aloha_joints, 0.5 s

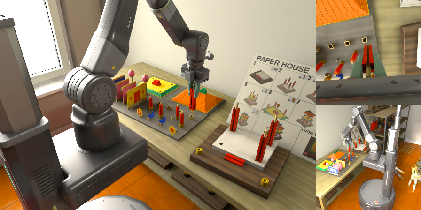R joints 0 40 99 0 41 2, 496 -62 150, 0 0 -100, -4 -100 0, 19. Torso joints 416. Base. Camera -261 -605 651, 61 61 -52, 70 -72 -2
[-0.007, 0.694, 1.734, 0.003, 0.712, 0.041, 0.18, 0.416, 0.000, 0.000, 0.000]

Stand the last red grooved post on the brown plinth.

[0.254, 0.613, 1.769, -0.003, 0.764, -0.285, 0.13, 0.416, 0.000, 0.000, 0.000]
